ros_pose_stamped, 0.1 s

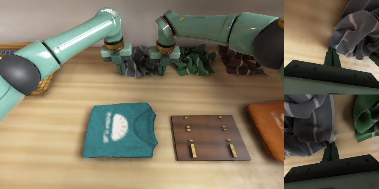R 632 -86 794, -1 -1 -100, 1 -100 1, 2. L 632 87 805, -1 -8 -100, 2 -100 8, 2. Base. Head 0 54. Camera 195 0 1237, 58 0 -81, 0 -100 0
right_pose: {position: {x: 0.6321, y: -0.0859, z: 0.7936}, orientation: {x: 1.000, y: 0.003, z: -0.003, w: 0.003}}
right_gripper: {position: 0.0023}
left_pose: {position: {x: 0.6317, y: 0.0874, z: 0.8047}, orientation: {x: 0.999, y: 0.008, z: -0.005, w: 0.039}}
left_gripper: {position: 0.0022}
base: {forward: 0.0000, left: 0.0000, turn_left: 0.000}
head: {pan: 0.000, tilt: 0.949}

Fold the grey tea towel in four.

right_pose: {position: {x: 0.6306, y: -0.0903, z: 0.8008}, orientation: {x: 1.000, y: -0.006, z: 0.005, w: -0.014}}
right_gripper: {position: 0.0000}
left_pose: {position: {x: 0.6312, y: 0.0916, z: 0.8069}, orientation: {x: 0.999, y: 0.008, z: 0.003, w: 0.044}}
left_gripper: {position: 0.0053}
base: {forward: 0.0000, left: -0.0002, turn_left: 0.000}
